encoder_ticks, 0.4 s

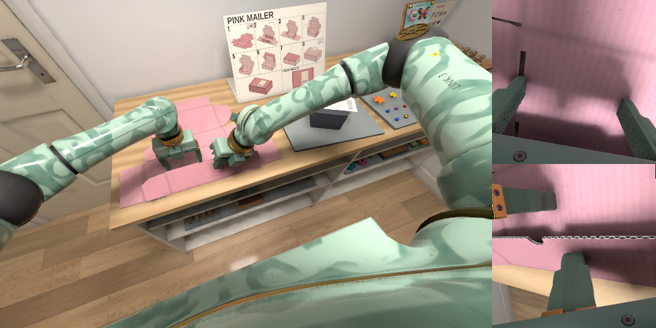R joints 96 33 -120 108 76 -33 91, 457 -46 43, 20 51 -84, 12 -86 -50, 0. L joints 76 13 -86 73 100 -99 90, 522 54 15, 1 0 -100, -1 -100 0, 94. Torso joints 322. Base. Camera 133 -24 525, 51 -18 -84, -34 -94 0
3143,2424,680,3282,2910,1667,3087,0,2913,2201,1065,2876,3186,922,3070,94,322,0,0,2048

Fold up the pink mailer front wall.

3135,2404,667,3233,2958,1685,3037,0,2908,2189,1057,2856,3184,917,3065,94,321,0,0,2048
